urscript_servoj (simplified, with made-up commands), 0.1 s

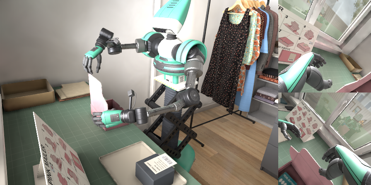R joints 92 18 -63 84 55 -84 40, 601 17 1087, 5 2 -100, 95 31 5, 28, tips 15 25 125, 21 68 125, 4 68 125, -12 69 122, -28 71 110. L joints 47 35 -16 59 106 -60 4, 655 244 945, 0 -94 -33, -100 0 0, 55, tips 15 -12 124, 21 -82 125, 4 -82 125, -12 -83 121, -28 -85 110. Torso joints 240. Base. Camera 991 1095 1440, -50 -77 -39, -85 53 3
right: servoj([1.6083, 0.3170, -1.1021, 1.4636, 0.9541, -1.4665, 0.7046])
right: rq_move(182)
right: set_thumb([0.015, 0.025, 0.125])
right: set_index([0.021, 0.068, 0.125])
right: set_middle([0.004, 0.068, 0.125])
right: set_ring([-0.012, 0.069, 0.122])
right: set_little([-0.028, 0.071, 0.110])
left: servoj([0.8229, 0.6084, -0.2793, 1.0301, 1.8460, -1.0520, 0.0637])
left: rq_move(108)
left: set_thumb([0.015, -0.012, 0.124])
left: set_index([0.021, -0.082, 0.125])
left: set_middle([0.004, -0.082, 0.125])
left: set_ring([-0.012, -0.083, 0.121])
left: set_little([-0.028, -0.085, 0.110])
set_torso([0.240])
set_base([0.000, 0.000, 0.0000])

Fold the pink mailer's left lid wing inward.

right: servoj([1.6651, 0.1899, -1.1428, 1.3258, 0.9389, -1.5320, 0.7785])
right: rq_move(181)
right: set_middle([0.004, 0.069, 0.125])
right: set_little([-0.027, 0.071, 0.110])
left: servoj([0.8296, 0.5574, -0.2499, 0.9486, 1.8940, -1.0687, 0.0052])
